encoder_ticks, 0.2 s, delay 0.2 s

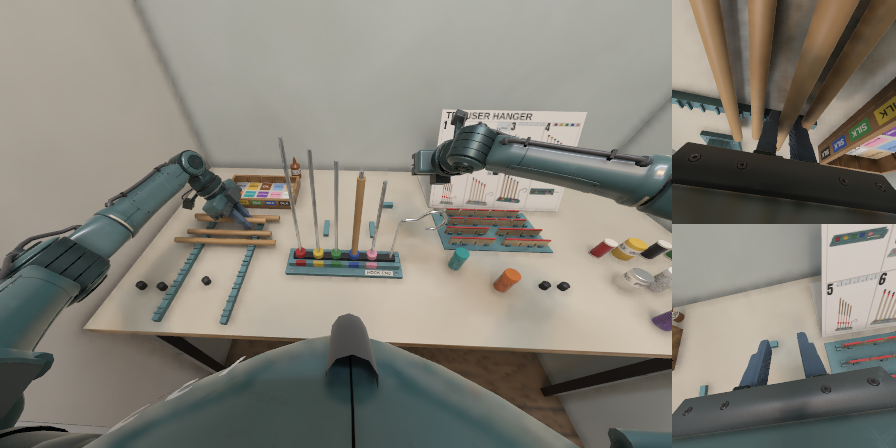R joints 91 45 -97 100 47 -59 -114, 627 -199 966, 74 3 -67, 4 -100 0, 35. L joints 56 39 -49 58 85 -86 98, 568 289 815, 1 -45 -89, 100 0 1, 15. Torso joints 359. Base. Head 3 46. Camera 111 4 1288, 70 3 -72, 5 -100 0
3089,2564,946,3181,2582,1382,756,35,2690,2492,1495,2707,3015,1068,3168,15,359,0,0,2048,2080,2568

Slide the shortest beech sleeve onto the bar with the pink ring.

3089,2564,946,3181,2582,1382,756,35,2765,2513,1484,2857,2965,1020,3191,0,359,0,0,2048,2082,2567
